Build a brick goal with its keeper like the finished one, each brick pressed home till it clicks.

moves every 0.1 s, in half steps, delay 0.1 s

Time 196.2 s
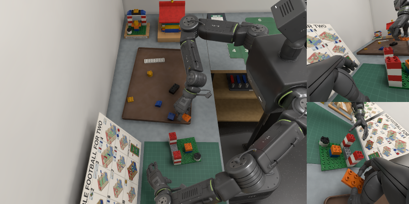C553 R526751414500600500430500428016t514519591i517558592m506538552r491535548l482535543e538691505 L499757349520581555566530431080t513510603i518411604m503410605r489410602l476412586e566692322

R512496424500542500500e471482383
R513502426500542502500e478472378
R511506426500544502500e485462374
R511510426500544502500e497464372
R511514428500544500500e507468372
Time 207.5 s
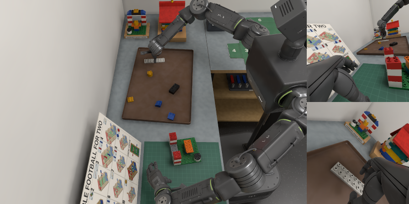C553 R491764534500600500496500600028t513511591i513567592m505536563r492534555l482533550e553679529 L499757350520581555566530431080t513510603i518411604m503410605r489410602l476412586e566692322

hold
hold
R502498500
hold
R502498498
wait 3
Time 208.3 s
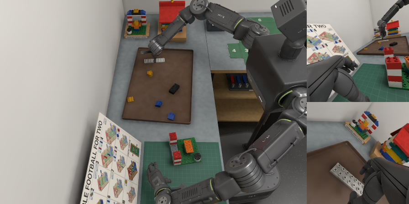C553 R491765534500600500496500600028t513511591i513567592m505536563r492534555l482533550e554679529 L499757349520581555566530431080t513510603i518411604m503410605r489410602l476412586e566692322

hold
R502520512e498524500
R503540522e498536500
R503548524e496538499
R501540516e494532493
R501528506e497524495
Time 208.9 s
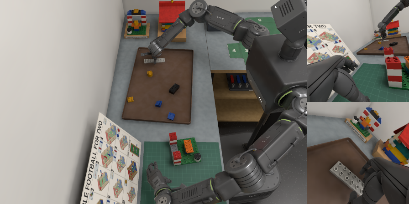C553 R491771537500600500496500600028t513511591i513567592m505536563r492534555l482533550e554683530 L499757349520581555566530431080t513510603i518411604m503410605r489410602l476412586e566692322

R502516502e497518497
Re498516498
R502502500
hold
hold
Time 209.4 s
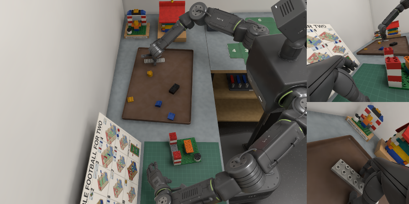C553 R491774537500600500496500600028t513511591i513568591m505536563r492534555l482533550e554687530 L499757349520581555566530431080t513510603i518411604m503410605r489410602l476412586e566692322

hold
Rt501505500i501495500
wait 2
Rt500503500i500495501
hold
Ri500495500
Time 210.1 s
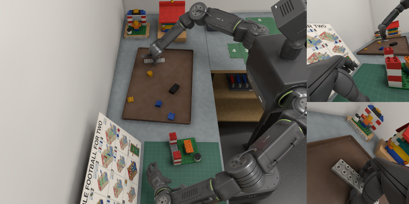C553 R491774537500600500496500600021t513516590i514563591m505536563r492534555l482533550e554687530 L499757349520581555566530431080t513510603i518411604m503410605r489410602l476412586e566692322

Rt500496500i501495500
Ri501495500
Rt500501500i500498500
Rt501510498i501494497m500500498r500500498l500500499
Rt502516496i502489495m500500497l500500498
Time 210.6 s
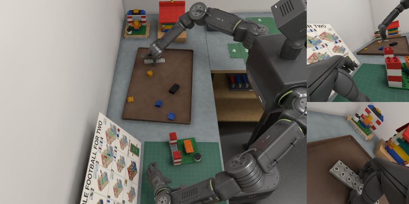C553 R491774537500600500496500600020t513514590i515557591m505536562r492534555l482533550e554687530 L499757349520581555566530431080t513510603i518411604m503410605r489410602l476412586e566692322

Rt501516496i502487494r500500497l501500498
Rt502516495i503485493m500500497l501500498
Ri503484493r500500498l501500498
R502496502m500500497r500500498
R502490502r500500498l500500498
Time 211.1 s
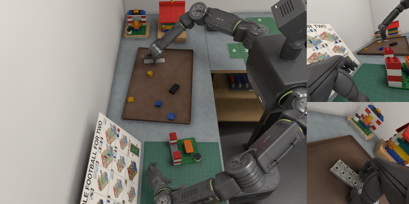C553 R491774537500600500496500600016t514518591i516558591m505536558r492534552l483533547e554687530 L499757349520581555566530431080t513510603i518411604m503410605r489410602l476412586e566692322

R502472500
R502450500m500500497r500500498l500500498
R502446500
R504464499
Rm500501498r500501499l500501499
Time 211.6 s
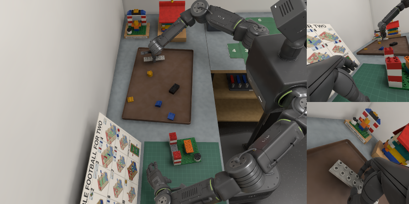C553 R491766537500600500496500600016t514518591i516557592m505536554r492534549l482533544e556684532 L499757349520581555566530431080t513510603i518411604m503410605r489410602l476412586e566692322

hold
hold
hold
R502488461500490500500r499501499l500501499
R499476420500480500500e485484485
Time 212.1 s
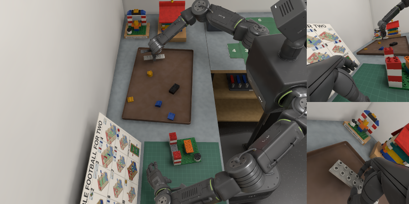C553 R491766537500600500495500600016t514518591i516557592m505537553r492534548l482534543e556684532 L499757350520581555566530431080t513510603i518411604m503410605r489410602l476412586e566692322

R499468388500470500500e482478481
R500466377500464500500e479476478
R502466375500462500500e476474472
R502466375500460500500
R502466373500460500500
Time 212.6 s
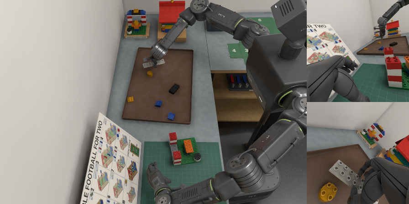C553 R491760515500600500474500597016t514518591i516557592m505537553r491535547l482535543e553679529 L499757349520581555566530431080t513510603i518411604m503410605r489410602l476412586e566692323

R500466373500460498500e466476454
R502466373500460498500e461462441
R502466373498460500500e462454435
R506470374498460500500e465458434
R510472373498460500500e465460424
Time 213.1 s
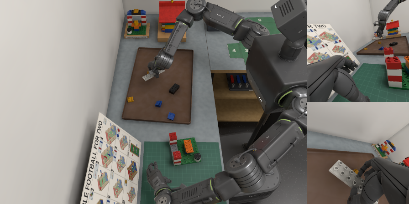C553 R491753487500600501446499584016t514518591i516557592m505537553r491535547l482535543e546672519 L499757349520581555566530431080t513510603i518411604m503410605r489410602l476412586e566692322

R512476373500460498500e469462423
R514476372500460500500e472472424
R518480373500460500500e474484428
R520484373498460500500e477492429
R524488374498460500500e478498427
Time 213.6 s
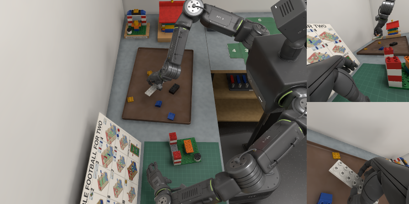C553 R493747458500600501423499563016t514518591i516557592m505537553r491535547l482535543e539664502 L499757349520581555566530431080t513510603i518411604m503410605r489410602l476412586e566692322

R528490373498460500500e482498426
R533494374498460500500e484500424
R535496376500460498500e487502421
R537498378500460498500e489506421
R539502377498460500500e493510420
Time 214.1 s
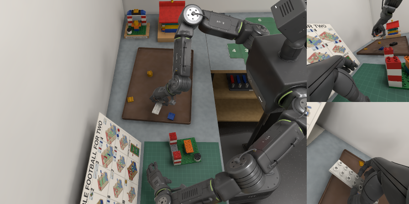C553 R500745427500600501406500534016t514518591i516557592m505537553r491535547l482535543e535664482 L499757349520581555566530431080t513510603i518411604m503410605r489410602l476412586e566692322

R539502377498460500500e495514421
R539504377498460500500e499514420
R539502377498460500500e502520422
R540502379498460500500e503528426
R537504386498464500500e504534434
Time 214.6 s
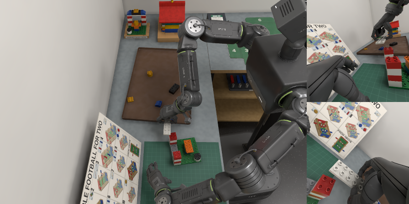C553 R507746402500600501400500507016t514518591i516557592m505537553r491535547l482535543e535666467 L499757349520581555566530431080t513510603i518411604m503410605r489410602l476412586e566692322

R535508396498468500500e502550444
R527514423498478500500e499564459
R516518452e498560474
R508516478e498544490
hold
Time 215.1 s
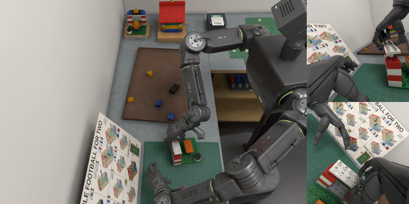C553 R514749380500600501401500485016t514518591i516557592m505537553r491535547l482535543e535678454 L499757349520581555566530431080t513510603i518411604m503410605r489410602l476412586e566691322

hold
hold
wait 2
R501498504
R501500506
hold
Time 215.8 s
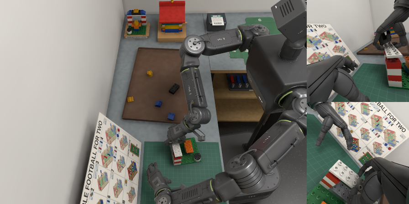C553 R514750380500600500401500485016t514518591i516557592m505537553r491535547l482535543e535679455 L499757349520581555566530431080t513510603i518411604m503410605r489410602l476412586e566692322

hold
hold
R501506504498504498500
R501512504496508499500e498524500
R501514504e497532505
R501510504e497528507
